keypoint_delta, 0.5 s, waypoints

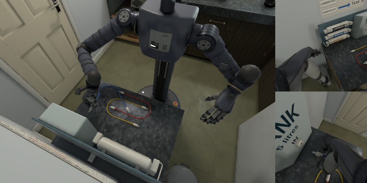R -296 765 401, 22 85 -48, -84 41 36, 2, tips 18 34 106, 18 57 108, 6 45 61, -10 43 54, -22 42 50. L 296 623 314, -40 91 9, 41 9 91, 96, tips 15 12 123, 21 -106 124, 4 -106 125, -13 -107 122, -28 -104 102. Base. Camera 855, -3 83 56, 100 4 0

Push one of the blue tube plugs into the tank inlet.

R486503485495502500503499497t502513493i503485491m500500501r500500501l500499501 L500500500 B500500500
